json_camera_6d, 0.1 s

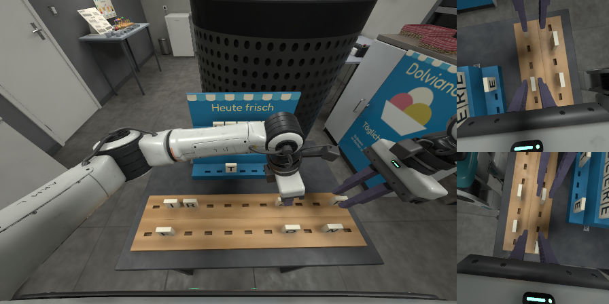R 311 126 417, -31 64 71, -1 -75 67, 28. L 173 133 454, 30 64 71, 1 74 -67, 28. Base. Head 0 48. Camera 1353, 0 -67 -74
{"right": {"position": [0.311, 0.126, 0.417], "rotation": [-0.951, -0.199, -0.239, -0.011, -0.745, 0.667], "gripper": 0.028}, "left": {"position": [0.173, 0.133, 0.454], "rotation": [0.954, -0.210, -0.212, 0.015, 0.742, -0.670], "gripper": 0.028}, "base": [0.000, 0.000, 0.000], "head": [0.000, 0.837]}

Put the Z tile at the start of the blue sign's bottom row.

{"right": {"position": [0.310, 0.125, 0.417], "rotation": [-0.951, -0.198, -0.236, -0.011, -0.743, 0.670], "gripper": 0.028}, "left": {"position": [0.173, 0.149, 0.472], "rotation": [0.952, -0.215, -0.218, 0.015, 0.743, -0.670], "gripper": 0.028}, "base": [0.000, 0.000, 0.000], "head": [-0.001, 0.837]}
